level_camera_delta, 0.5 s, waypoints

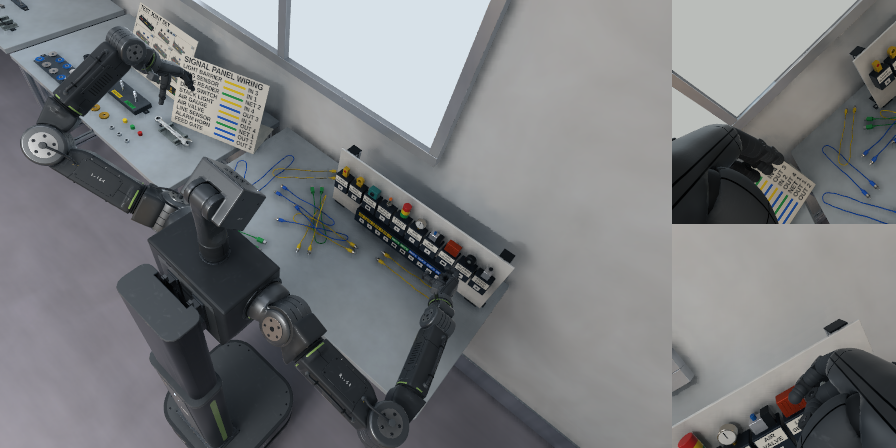R 425 1045 654, -30 33 89, 95 0 32, 32, tips 13 8 93, 13 70 94, 5 37 62, -9 34 56, -18 33 50. L -344 803 1015, 0 100 0, -66 0 -75, 81, tips 13 10 103, 18 -89 104, 3 -90 105, -11 -90 102, -24 -88 86. Base. Camera 1390, 10 79 60, 99 -13 0

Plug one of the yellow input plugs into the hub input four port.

R490562545487488495486t501509497i501490497m500500501r500500499l501500500 L500500500
